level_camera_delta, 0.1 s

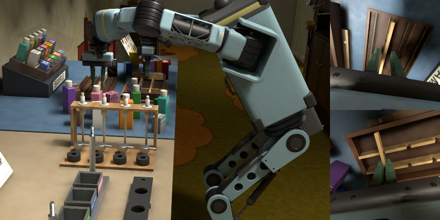R -53 472 1921, 0 100 0, -4 0 -100, 5. L -238 482 1766, 0 100 1, -100 0 4, 24. Base. Camera 525, 1 31 95, 100 -4 0

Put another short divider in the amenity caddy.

R501512501500500500495 L500511500 B500500500
